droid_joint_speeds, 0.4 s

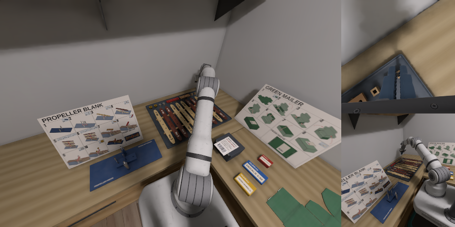R joints 38 60 47 7 44 -14, 737 -495 102, 44 -23 -87, -46 -89 0, 5. Torso joints 427. Base. Camera -2 117 660, 64 -28 -71, -40 -92 0

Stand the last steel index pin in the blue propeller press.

[-0.15, -0.61, 0.96, -0.27, -0.36, 0.54, 1.00, 0.000, 0.000, 0.000, 0.000]
